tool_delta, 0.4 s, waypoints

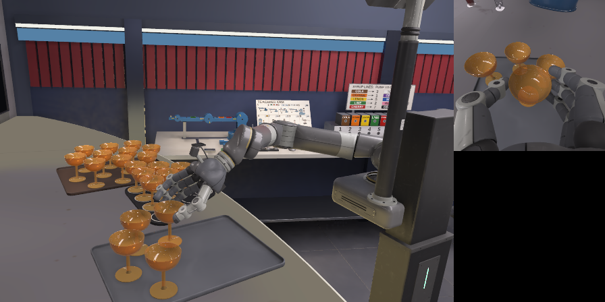R -131 432 898, -71 57 -41, -50 0 87, 77, tips 0 -50 176, 30 45 178, 0 51 178, -30 45 178. Base. Camera 575, 1 29 96, 100 -3 0

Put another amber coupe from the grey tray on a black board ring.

R490549480472499520485t500505500i500499500m500494500r500499500 B500500500
